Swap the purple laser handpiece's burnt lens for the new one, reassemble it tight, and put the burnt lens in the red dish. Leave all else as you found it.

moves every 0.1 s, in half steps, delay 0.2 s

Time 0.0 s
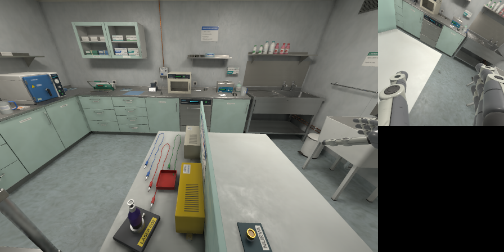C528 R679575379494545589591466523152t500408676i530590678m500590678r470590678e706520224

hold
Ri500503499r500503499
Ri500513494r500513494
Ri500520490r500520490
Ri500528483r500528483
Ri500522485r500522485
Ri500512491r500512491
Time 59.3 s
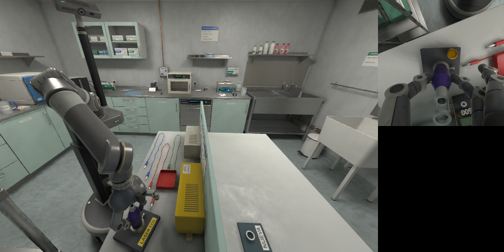C528 R448630322500600501548499588043t500466676i530594676m500533679r470596676e375523377

R502496503500602500500
R500498500500602500500i500511495m500501500r500510494
R499500498500602500500t500499500i500515492r500517490
R501500502501604502500i500521488r500516490
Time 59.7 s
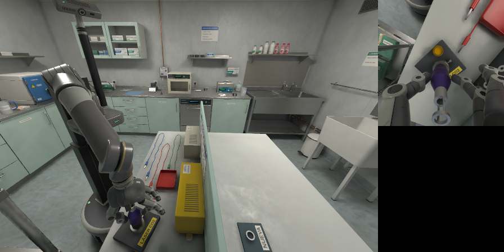C528 R448630323501600500591499541047t500464675i530595675m500535678r470597675e381519382

R500500503501604502500i500518488r500515490
R500500500500602500500i500513490r500512491
R500500500500602500500i500506494r500509493
R500498500500606500500
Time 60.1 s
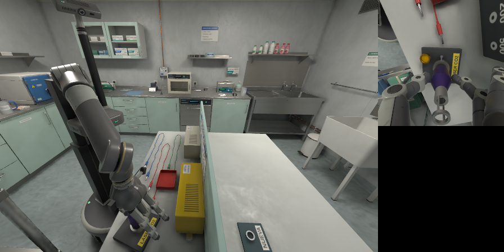C528 R448630322500600500589500455048t500463675i530619662m500535678r470617663e386518386

R500500500500608500500r500503498
R500500500500606500500i500508493
R500500500500606500500
R500500500500606500500i500505496
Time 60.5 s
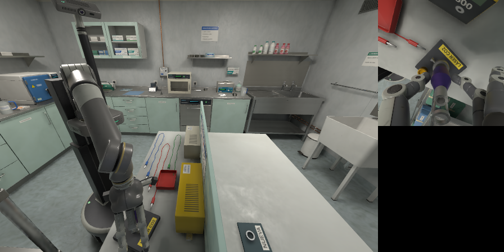C528 R448630322500600500528500404048t500463675i530619662m500535678r470625657e390517390

R500500500500606500500r500501499
R500500500500606500500
R500500500500608500500
R500500500500608500500r500502498
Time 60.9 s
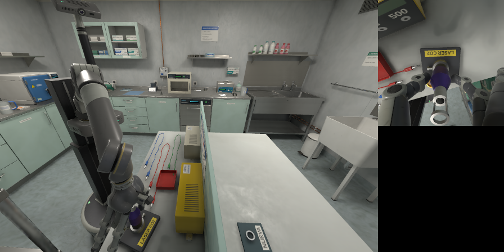C528 R448630322500600500449500414048t500463675i530624657m500535678r470623658e396517394

R501500502500606500500
R498500501500606500500e519504515
R498500501500608500500
R500500500500606500500t500502500m500497500r500502498
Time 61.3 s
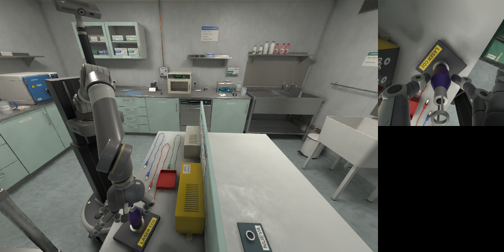C528 R448630322501600500402501480048t500463675i530624657m500535678r470623659e401519398

R501500502501588502500t500504500m500496500
R500500500501566502500m500496500
R500500500500536500500t500504500m500496500
Rt500501500m500501500
